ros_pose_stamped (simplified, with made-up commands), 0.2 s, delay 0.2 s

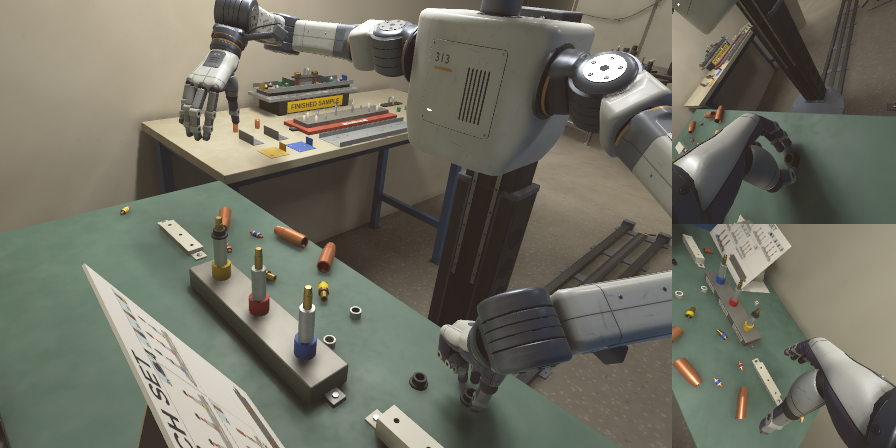R 465 -302 231, 0 0 -100, 86 50 0, 96, tips 15 -12 123, 21 106 124, 4 106 125, -13 107 122, -28 104 102. L 425 307 23, 0 0 -100, 71 71 0, 31, tips 15 -24 125, 24 -70 125, 6 -69 125, -10 -40 66, -21 -39 59. Base. Camera 879 489 502, -60 -64 -48, -75 66 7
right_pose: {position: {x: 0.4647, y: -0.3017, z: 0.2310}, orientation: {x: -0.498, y: -0.867, z: 0.000, w: 0.001}}
right_gripper: {position: 0.0960}
right_thumb: {thumb_x: 0.0150, thumb_y: -0.0121, thumb_z: 0.1230}
right_index: {index_x: 0.0211, index_y: 0.1057, index_z: 0.1242}
right_middle: {middle_x: 0.0040, middle_y: 0.1064, middle_z: 0.1253}
right_ring: {ring_x: -0.0125, ring_y: 0.1068, ring_z: 0.1216}
right_little: {little_x: -0.0281, little_y: 0.1044, little_z: 0.1022}
left_pose: {position: {x: 0.4252, y: 0.3067, z: 0.0231}, orientation: {x: -0.383, y: -0.924, z: 0.001, w: 0.002}}
left_gripper: {position: 0.0306}
left_thumb: {thumb_x: 0.0152, thumb_y: -0.0239, thumb_z: 0.1247}
left_index: {index_x: 0.0241, index_y: -0.0698, index_z: 0.1253}
left_middle: {middle_x: 0.0065, middle_y: -0.0693, middle_z: 0.1250}
left_ring: {ring_x: -0.0100, ring_y: -0.0399, ring_z: 0.0658}
left_little: {little_x: -0.0215, little_y: -0.0389, little_z: 0.0594}
base: {forward: 0.0000, left: 0.0000, turn_left: 0.000}

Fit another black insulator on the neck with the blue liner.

right_pose: {position: {x: 0.4648, y: -0.3018, z: 0.2309}, orientation: {x: -0.498, y: -0.867, z: 0.000, w: 0.001}}
right_thumb: {thumb_x: 0.0149, thumb_y: -0.0120, thumb_z: 0.1231}
right_index: {index_x: 0.0211, index_y: 0.1056, index_z: 0.1243}
right_middle: {middle_x: 0.0039, middle_y: 0.1063, middle_z: 0.1253}
right_ring: {ring_x: -0.0126, ring_y: 0.1067, ring_z: 0.1216}
right_little: {little_x: -0.0282, little_y: 0.1043, little_z: 0.1022}
left_pose: {position: {x: 0.4259, y: 0.3075, z: 0.0175}, orientation: {x: -0.382, y: -0.924, z: 0.000, w: 0.002}}
left_gripper: {position: 0.0305}
left_thumb: {thumb_x: 0.0149, thumb_y: -0.0240, thumb_z: 0.1242}
left_index: {index_x: 0.0240, index_y: -0.0701, index_z: 0.1252}
left_middle: {middle_x: 0.0065, middle_y: -0.0697, middle_z: 0.1250}
left_ring: {ring_x: -0.0101, ring_y: -0.0399, ring_z: 0.0651}
left_little: {little_x: -0.0213, little_y: -0.0389, little_z: 0.0595}
base: {forward: -0.0001, left: 0.0000, turn_left: 0.000}
